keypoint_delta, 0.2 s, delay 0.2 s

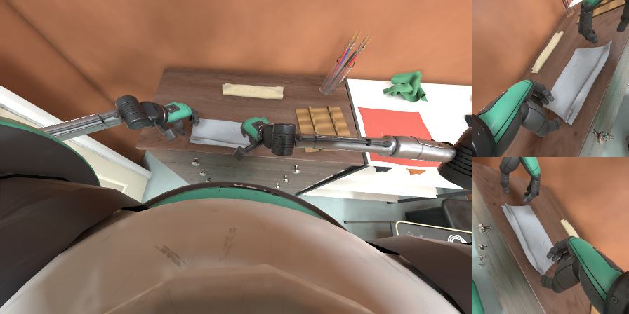R 47 502 271, -1 100 5, -42 -5 91, 40, tips 15 20 124, 21 74 126, 4 74 125, -12 75 122, -28 77 110. L -176 504 327, 1 100 4, -61 4 -80, 40, tips 15 -19 124, 21 -74 125, 4 -74 125, -13 -75 122, -28 -77 109. Base. Head 9 66. Camera 720, 0 92 38, 100 0 0

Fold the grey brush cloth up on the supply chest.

R496498506507499500490503480t500500500i500500500m500500500r500500500l500499500 L507499518483498496509502485t500500500i500500500m500500500r500500500l500500500 B500500500 E499500
